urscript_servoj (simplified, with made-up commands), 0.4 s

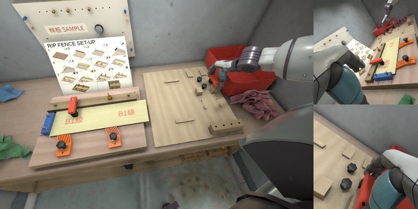R joints 75 98 -87 115 45 -38 62, 509 -610 88, 0 0 -100, 95 -31 0, 92, tips 21 3 154, 34 115 155, 9 115 155. L joints 85 77 -74 79 144 -74 -87, 636 511 242, 9 -33 -94, -22 91 -35, 119, tips 21 14 152, 30 -130 154, 6 -130 154. Torso joints 526. Base. Head -27 54. Camera 146 -34 652, 53 -27 -81, -46 -89 0
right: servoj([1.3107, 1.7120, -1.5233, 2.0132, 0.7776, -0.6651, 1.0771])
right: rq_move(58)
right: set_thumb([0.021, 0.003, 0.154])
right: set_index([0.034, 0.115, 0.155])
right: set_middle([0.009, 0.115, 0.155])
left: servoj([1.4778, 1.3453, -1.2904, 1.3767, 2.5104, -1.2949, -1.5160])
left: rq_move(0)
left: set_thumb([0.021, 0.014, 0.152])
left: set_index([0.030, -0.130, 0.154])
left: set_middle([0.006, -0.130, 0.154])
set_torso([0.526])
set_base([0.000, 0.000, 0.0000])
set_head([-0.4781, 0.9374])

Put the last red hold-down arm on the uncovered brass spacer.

right: servoj([1.3793, 1.7166, -1.5041, 2.0545, 0.9716, -0.6491, 0.7570])
right: rq_move(89)
right: set_thumb([0.022, 0.032, 0.153])
right: set_index([0.033, 0.099, 0.156])
right: set_middle([0.008, 0.101, 0.154])
left: servoj([1.4741, 1.3415, -1.2931, 1.3708, 2.5106, -1.2955, -1.5188])
set_torso([0.527])
set_base([0.000, 0.000, 0.0001])
set_head([-0.4770, 0.9374])
